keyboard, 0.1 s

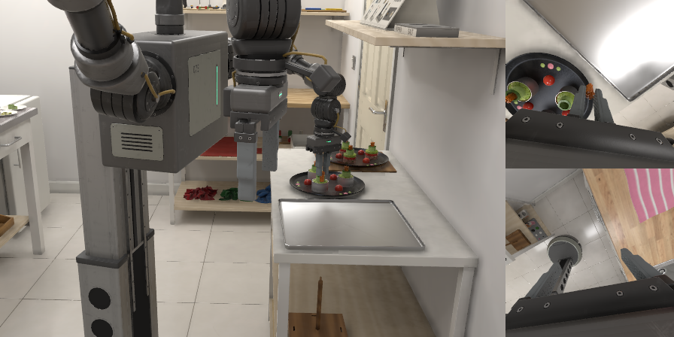R 12 219 657, 0 100 0, -25 0 -97, 110. L 237 539 1667, 0 100 0, -86 0 -51, 16. Base. Camera 1521, 0 30 95, 100 -2 0

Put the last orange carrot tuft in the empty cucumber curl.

L> r2 w17 x1
